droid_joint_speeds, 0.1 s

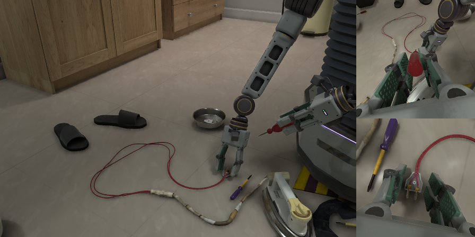R joints 19 9 -30 20 74 -16 -67, 494 -252 28, 41 21 -89, 47 -88 0, 47. L joints 19 30 -71 91 26 -22 4, 437 -64 289, 38 -66 -64, -86 -50 0, 23. Torso joints 18. Camera 1084 489 756, -41 -77 -49, -88 48 -2

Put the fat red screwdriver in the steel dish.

[-0.20, 0.23, -0.33, 0.57, -0.59, -0.04, 1.00, 0.58, 0.00, 0.00, 0.00, 0.00, 0.00, 0.00, 0.00, 1.00, 0.000]
